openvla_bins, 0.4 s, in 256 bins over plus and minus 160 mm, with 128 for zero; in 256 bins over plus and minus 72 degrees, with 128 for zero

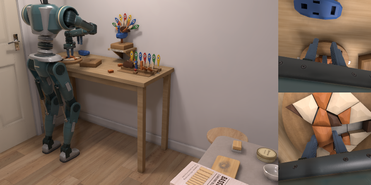R -654 -349 2581, -1 93 36, -54 30 -79, 38. L -583 -488 2669, 0 93 36, 76 24 -61, 31. Base. Camera 643, 0 -93 -36

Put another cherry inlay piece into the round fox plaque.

128 133 131 128 128 128 81 128 128 128 128 128 128 72 128 128 128
